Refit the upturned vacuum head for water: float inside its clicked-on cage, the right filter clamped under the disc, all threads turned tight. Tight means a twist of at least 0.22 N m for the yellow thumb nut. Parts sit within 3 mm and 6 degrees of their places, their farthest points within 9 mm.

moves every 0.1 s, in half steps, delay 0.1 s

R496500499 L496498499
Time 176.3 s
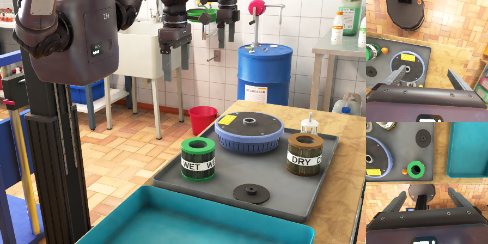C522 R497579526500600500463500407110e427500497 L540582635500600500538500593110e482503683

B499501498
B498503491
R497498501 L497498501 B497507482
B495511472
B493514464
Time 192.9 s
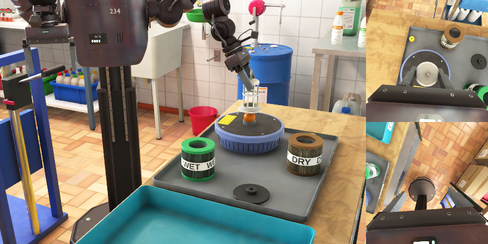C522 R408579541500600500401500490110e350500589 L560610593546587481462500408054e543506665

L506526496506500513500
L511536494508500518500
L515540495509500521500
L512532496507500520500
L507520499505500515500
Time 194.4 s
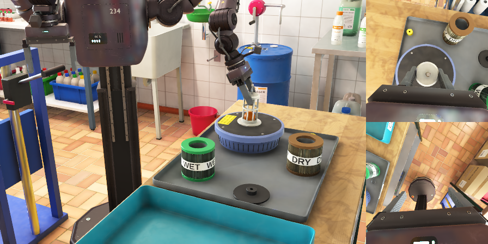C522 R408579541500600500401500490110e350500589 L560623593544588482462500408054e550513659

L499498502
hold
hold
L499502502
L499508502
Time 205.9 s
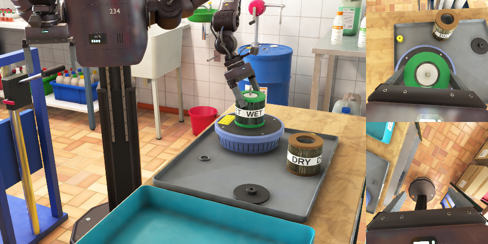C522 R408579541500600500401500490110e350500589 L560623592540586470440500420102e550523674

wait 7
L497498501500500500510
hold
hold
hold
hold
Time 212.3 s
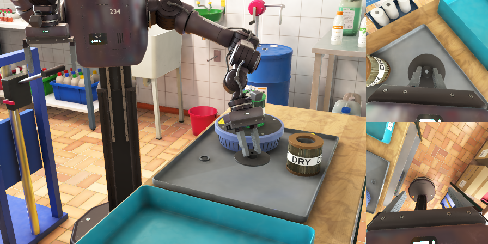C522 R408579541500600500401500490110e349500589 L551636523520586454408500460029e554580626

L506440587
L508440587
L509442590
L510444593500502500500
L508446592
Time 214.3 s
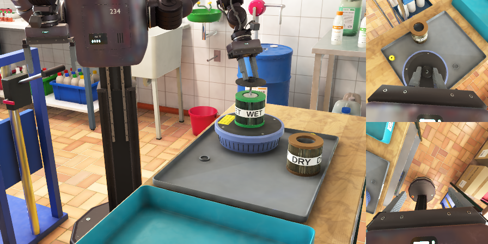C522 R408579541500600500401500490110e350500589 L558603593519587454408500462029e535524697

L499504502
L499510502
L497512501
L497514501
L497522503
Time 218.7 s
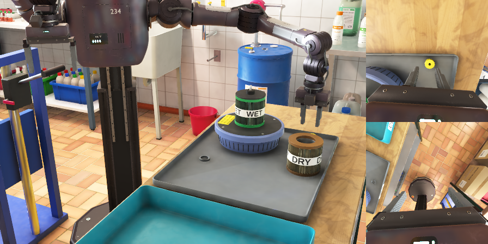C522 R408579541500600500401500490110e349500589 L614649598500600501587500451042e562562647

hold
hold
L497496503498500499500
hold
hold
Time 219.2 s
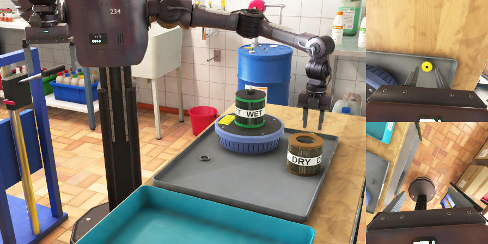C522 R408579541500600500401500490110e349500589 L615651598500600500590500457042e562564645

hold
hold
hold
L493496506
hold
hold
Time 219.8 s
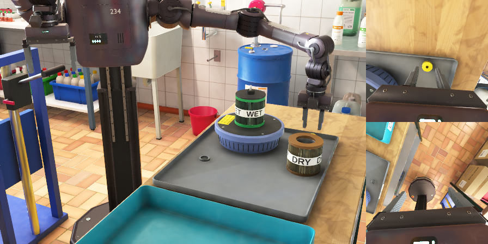C522 R408579541500600500401500490110e349500589 L615651599500600500590500456042e562564646

hold
L497512501
L498526499
L496532500
L496530500
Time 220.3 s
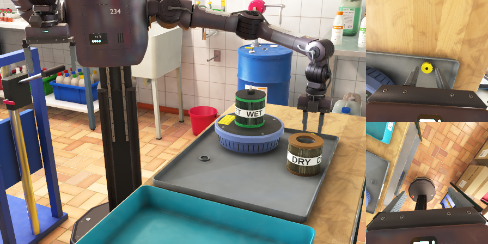C522 R408579541500600500401500490110e349500589 L615655598500600500590500457042e561566644

L495526502
L495518502500500500484
hold
L497500503
hold
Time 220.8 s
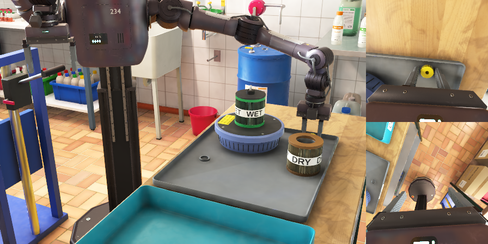C522 R408579541500600500401500490110e349500589 L615661598500600500590500457041e560570642

hold
hold
L497492503
L495472502500496500495
L492446503500488500500
L483418504500474500500
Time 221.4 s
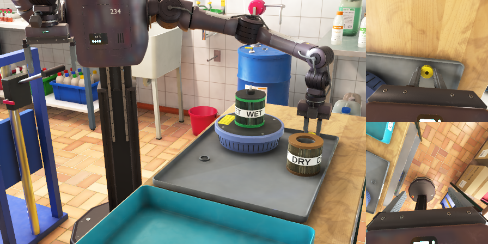C522 R408579541500600500401500490110e349500589 L615659598500600500591500458030e561569643

L471400503500460500500
L454400501500452500500
L442408500500448500500e495394539
L433418501500446500500e487404532
L431428500497444501500e481412525
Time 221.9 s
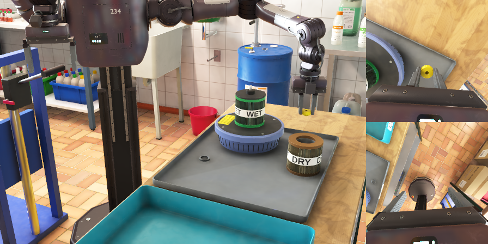C522 R408579541500600500401500490110e349500589 L607634597501600500600499494030e562545653

L429436499499444502500e478426521
L427438499499446502500e476434516
L424442497499446502500e475442518
L420446496499446502500e476452516
L414446493498446499500e475458518
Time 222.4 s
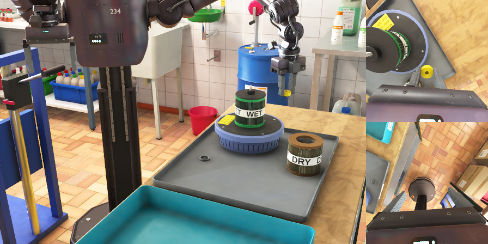C522 R408579541500600500401500490110e349500589 L587617596500600500589500545030e555523660

L409448496498446499500e472458515
L409454496499450502500e478466513
L413464495499458502500e489486511
L434480497499470502500
L460496499499480502500
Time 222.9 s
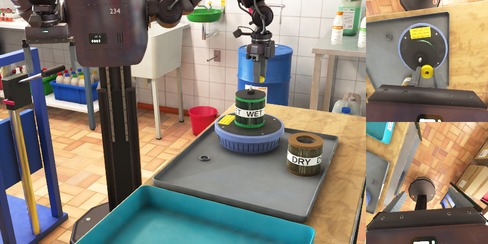C522 R408579541500600500401500490110e350500589 L563604594501600500559500581030e548513665

L481502499500490500500
hold
hold
hold
L497498503
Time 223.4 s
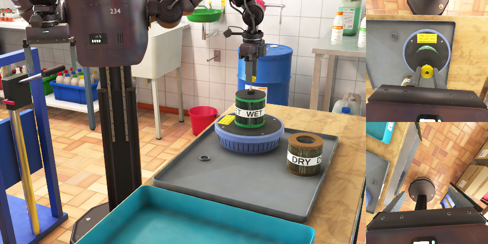C522 R408579541500600500401500490110e350500589 L558604594500600500551500586030e549514666

hold
L497500501
L497506501
L497510501
L497510501
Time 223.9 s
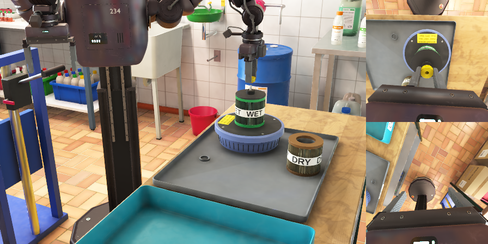C522 R408579541500600500401500490110e350500589 L558605594500600500551500586030e549515666

L499510502
L499510504
L499510504500500500508
L497510503
L497510503
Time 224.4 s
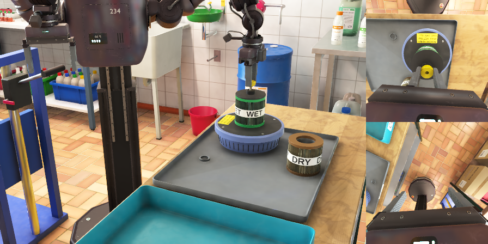C522 R408579541500600500401500490110e350500589 L558608594500600500551500586030e550516665

L497510503
L497508503
hold
hold
hold
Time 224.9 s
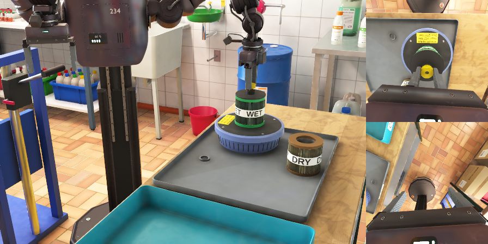C522 R408579541500600500401500490110e350500589 L558610594500600500551500586030e551517665

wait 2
L497502503500548500500
L497502503500598500500
L497502503500614500500e486474486
L497502503500616500500
L497502503500616500500
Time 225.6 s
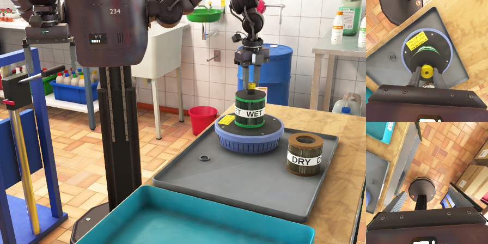C522 R408579541500600500401500490110e350500589 L558610594500600500594500534030e549513663

L497502503500616500500
L497502503500616500500e483472482
L497502503500616500500
L497502503500616500500
L497502503500618500500e492488488
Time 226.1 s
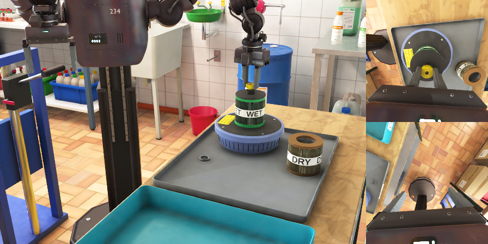C522 R408579541500600500401500490110e350500589 L558610594500600500573500432030e544506660

L497502503500618500500e497494492
L497500503500616500500e501500496
L497500503500616500500e501500496
L497500503500616500500e507506499
L497500503500616500500
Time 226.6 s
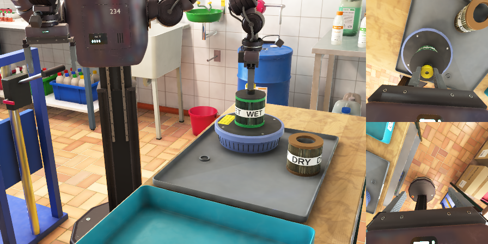C522 R408579541500600500401500490110e350500589 L558610594500600500471500404030e542504659

L497500503500616500500e503504497
L497500503500616500500
L497500503500616500500e505504498
L497500503500614500500
L497500503500614500500e505506498
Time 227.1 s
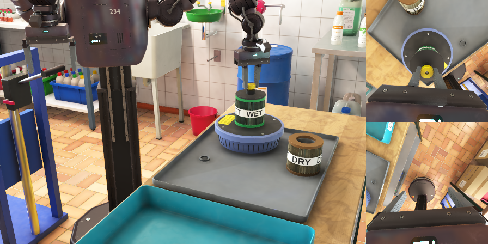C522 R408579541500600500401500490110e350500589 L558610594500600500401500483030e542504659

L497500501500614500500
L497498501500614500500e503504497
L499498502500616500500
L499498502500616500500e505504498
L497498503500614500500
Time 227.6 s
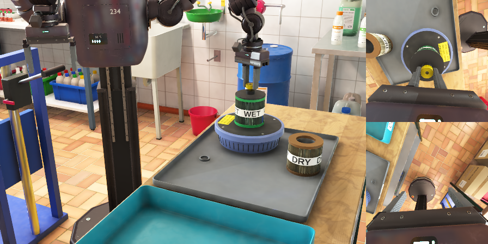C522 R408579541500600500401500490110e350500589 L558610594500600500440500580030e542503659

L497498503500606500500
L497498503500566500500
L497498501500522500500
hold
hold
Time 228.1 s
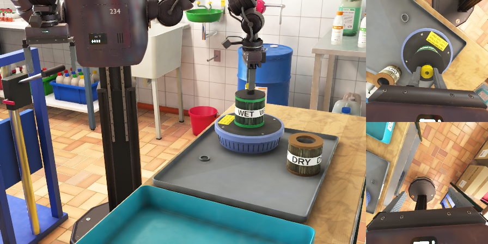C522 R408579541500600500401500490110e350500589 L558610594500600500498500600030e540501658

hold
L497498501500500500500
L497500501
hold
hold
L499500502500500500510
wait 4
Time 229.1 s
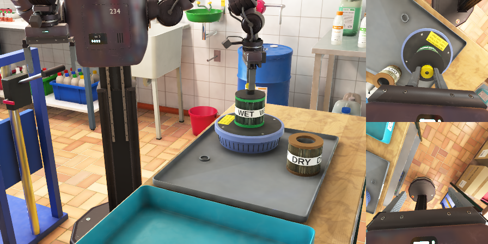C522 R408579541500600500401500490110e350500589 L558611594500600500498500600040e541501658

hold
L497498503500474500500
L497498503500428500500
L497498501498396499500
L499498502500386500500
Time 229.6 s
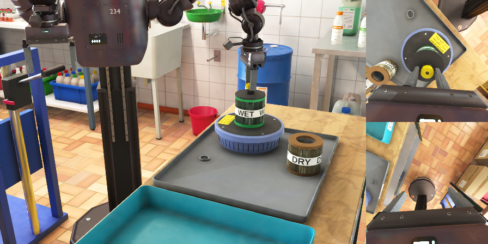C522 R408579541500600500401500490110e350500589 L558611594500600500472500596040e542503659

L499498502500386500500
L497498501500386500500
L497498503500386500500
L497498503501386498500
L497498503500386500500
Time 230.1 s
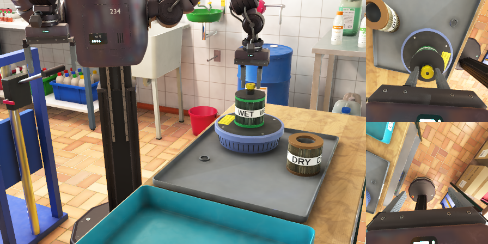C522 R408579541500600500401500490110e350500589 L558611593500600500402500520040e547511662

L499498502500386500500
L499498502500386500500
L497498503500386500500e507512499
L497498503500386500500e502502494
L497498503501386498500
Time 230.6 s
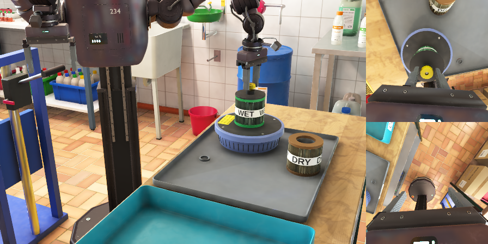C522 R408579541500600500401500490110e350500589 L558611593500600500438499422040e550517664

L497498503500386500500e500500494
L499498502500386500500
L499498502500384500500e502500494
L497498501500386500500e500496494
L499498504500386500500
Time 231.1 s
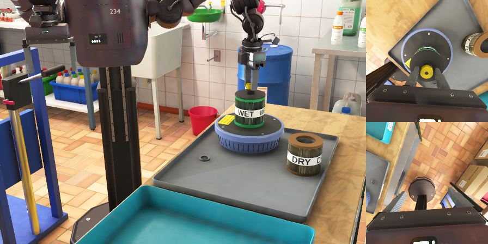C522 R408579541500600500401500490110e350500589 L558611593500600500542500409040e551517664

L497498503500386500500e500500496
L497498501500386500500
L497498503500386500500e502502494
L497498501500386500500e500494494
L499498504500386500500
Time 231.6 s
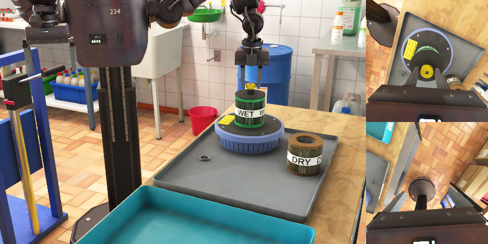C522 R408579541500600500401500490110e350500589 L558611593500600500600500496040e551517664

L499500504500384500500e503506497
L499500502500384500500e500498496
L497498501500412500500
L497496501500460500500
hold
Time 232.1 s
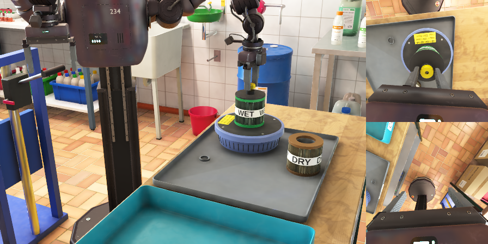C522 R408579541500600500401500490110e350500589 L558611594500600500556500583040e551517664

hold
L497498503498500499500
hold
L497498503500500500500
L499498504500500500488
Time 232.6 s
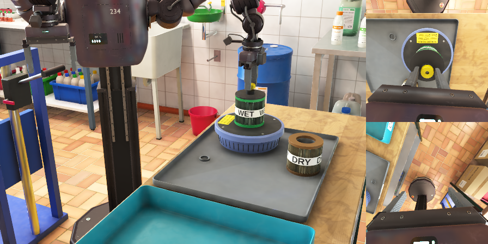C522 R408579541500600500401500490110e350500589 L558611593500600499552500585040e551518665

hold
hold
L497498503
L497498503500528500500
L497500503500574500500
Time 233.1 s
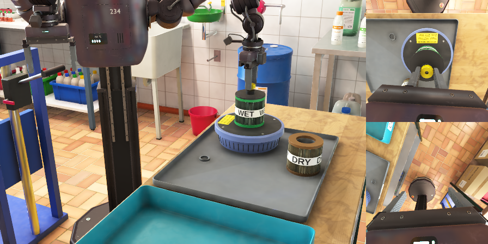C522 R408579541500600500401500490110e350500589 L558611594500600500552500585031e551518665

L497502503500606500500e491478485
L499504504501616498500
L499504504501616498500
L499504504500616500500
L499504504500616500500e485474483
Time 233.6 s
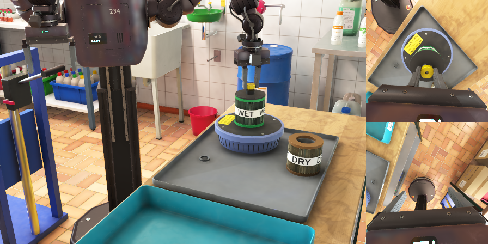C522 R408579541500600500401500490110e350500589 L558611594500600500600500509031e548512663

L499504504501616498500
L499504504501618498500
L500504504500618500500e482474480
L500504504500618500500e492488488
L499504502501616498500
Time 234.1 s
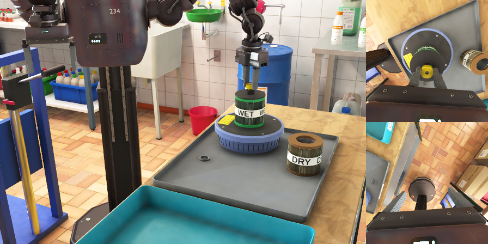C522 R408579541500600500401500490110e350500589 L558611594500600500551500414031e543504659

L499504504500616500500e504504495
L499504504500616500500
L499504504500616500500e504504495
L499504504500618500500e505506498
L499504502500618500500e507508499
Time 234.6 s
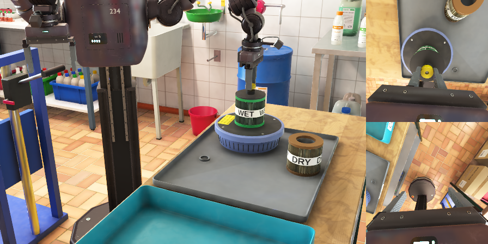C522 R408579541500600500401500490110e350500589 L558611594500600500445500416031e542504659

L499504502500618500500
L499504502500616500500e506504496
L499504502500616500500
L499504502500616500500e505506498
L497504501500618500500
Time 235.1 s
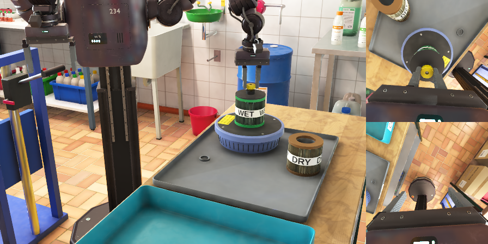C522 R408579541500600500401500490110e350500589 L558611594500600500401500513030e542503658

L497504503500618500500e505506498
L497502503500618500500
L497500503500616500500
L497500503500616500500
L497498503500590500500
